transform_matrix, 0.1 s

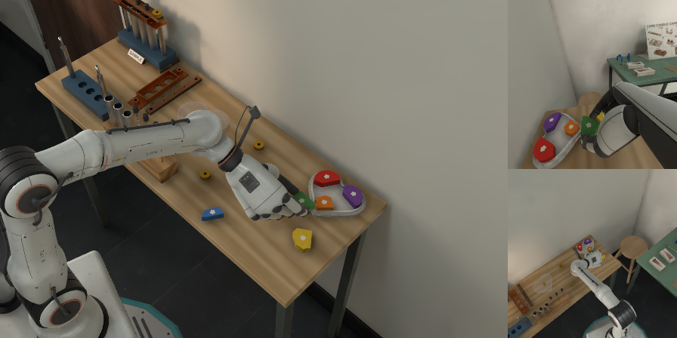R 651 -67 867, 64 -9 -76, -12 -99 2, 24, tips 21 34 177, 22 96 178, 9 63 91, -14 58 81, -31 59 73. Base. Camera 180 -701 1968, 30 55 -78, 87 -49 -1
matrix: 0.761 -0.117 0.638 0.651 -0.074 -0.993 -0.094 -0.067 0.645 0.024 -0.764 0.867; gripper: 0.024; thumb: 0.021 0.034 0.177; index: 0.022 0.096 0.178; middle: 0.009 0.063 0.091; ring: -0.014 0.058 0.081; little: -0.031 0.059 0.073
base: 0.000 0.000 0.000

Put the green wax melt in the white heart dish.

matrix: 0.754 -0.174 0.634 0.696 -0.117 -0.984 -0.131 -0.083 0.647 0.024 -0.762 0.872; gripper: 0.008; thumb: 0.022 0.042 0.175; index: 0.023 0.089 0.176; middle: 0.009 0.063 0.090; ring: -0.014 0.059 0.081; little: -0.030 0.059 0.073
